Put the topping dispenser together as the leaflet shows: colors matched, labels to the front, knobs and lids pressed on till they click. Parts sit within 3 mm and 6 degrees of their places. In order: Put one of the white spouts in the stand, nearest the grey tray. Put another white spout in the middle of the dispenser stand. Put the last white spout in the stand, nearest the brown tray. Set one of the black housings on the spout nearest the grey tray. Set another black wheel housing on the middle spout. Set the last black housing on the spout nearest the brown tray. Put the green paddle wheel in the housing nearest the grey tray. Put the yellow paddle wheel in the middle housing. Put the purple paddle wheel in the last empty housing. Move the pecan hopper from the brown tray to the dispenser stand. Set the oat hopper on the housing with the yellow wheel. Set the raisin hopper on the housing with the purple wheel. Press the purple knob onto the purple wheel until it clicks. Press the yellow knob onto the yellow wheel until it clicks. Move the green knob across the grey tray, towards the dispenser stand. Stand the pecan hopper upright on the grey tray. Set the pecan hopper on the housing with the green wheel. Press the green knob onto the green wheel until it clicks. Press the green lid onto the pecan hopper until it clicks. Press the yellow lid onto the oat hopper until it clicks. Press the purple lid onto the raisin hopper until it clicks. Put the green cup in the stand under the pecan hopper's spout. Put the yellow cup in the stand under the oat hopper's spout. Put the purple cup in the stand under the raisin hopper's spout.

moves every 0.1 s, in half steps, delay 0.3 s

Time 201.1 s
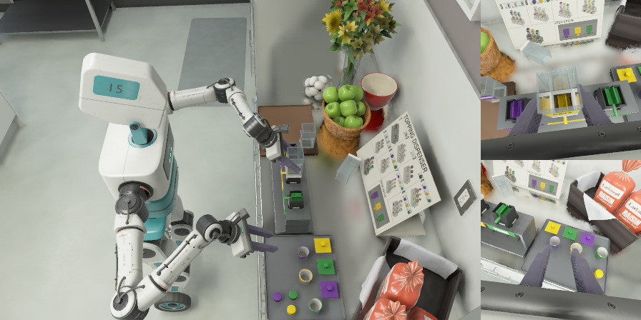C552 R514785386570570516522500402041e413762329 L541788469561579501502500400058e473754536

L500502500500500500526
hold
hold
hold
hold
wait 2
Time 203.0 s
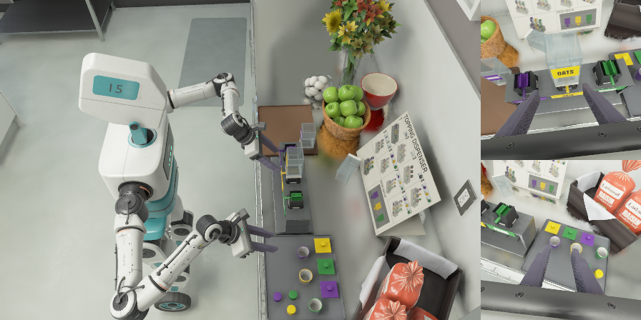C552 R514785386570570516522500403041e413762329 L522788476561579501502500400084e471754547

L513512604502498499500e456514586
L519516608e450512583
L527520605
L534526601
L538534597
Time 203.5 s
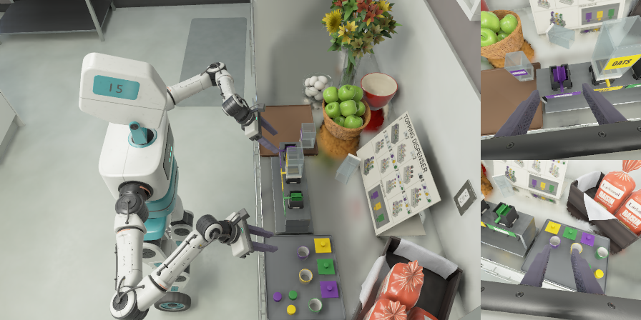C552 R514785386570570516522500403041e413762329 L524791503562579502502500400084e460759571

L544540585
L550546574
L551552558
L552556544
L548558526
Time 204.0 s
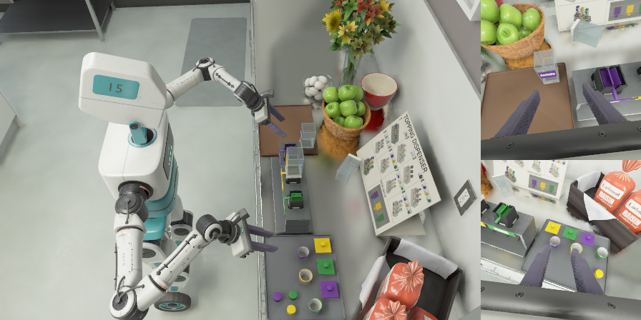C552 R514785386570570516522500402041e413762329 L535801528561579502502500400084e448766584

L543554511e512516488
L529538502e509506491
L517522499e507508492
Le503506496
L501502497
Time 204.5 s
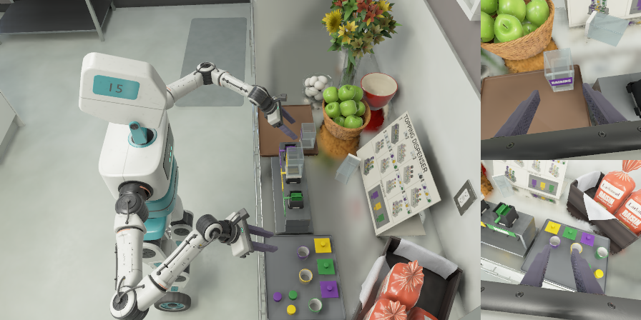C552 R515785386570570516522500402041e413762329 L547816535561579502502501400084e449771583

hold
hold
L513508500500500500493
L530518499
L555532499499502498500
L571540500
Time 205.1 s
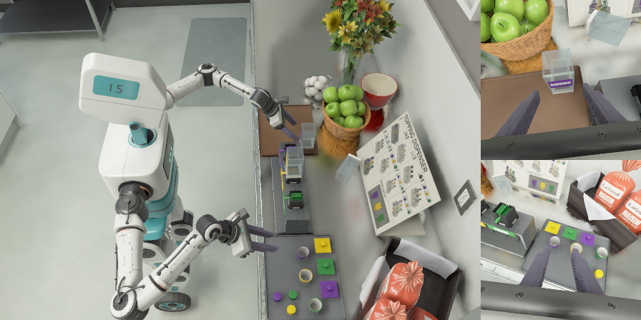C552 R514785386570570516522500402041e413762329 L548817535561579502502501400084e450772582

L560534501
L539522499500500500500
L520508500
L506502499
hold
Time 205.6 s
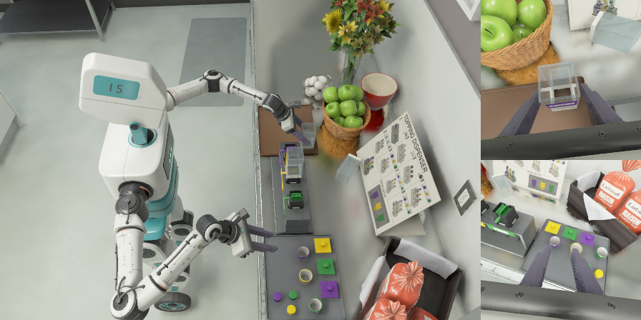C552 R515785386570570516522500402041e413762329 L563825535561579501501500400077e458776573

hold
L500500500500500500477
hold
hold
hold
hold
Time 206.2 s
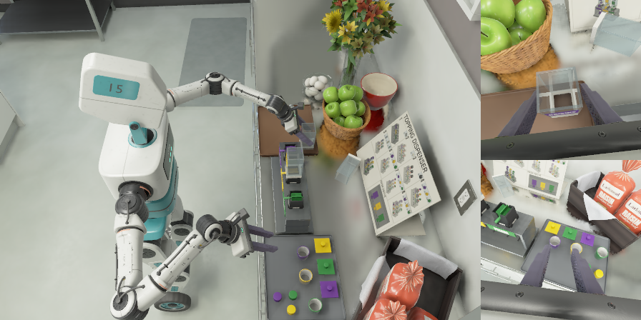C552 R514785386570570516522500402041e413762329 L564826535562579501501500400076e458776572

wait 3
L500484500
L497464499
L489438496e499470507
L478422490e493460514
L468408484
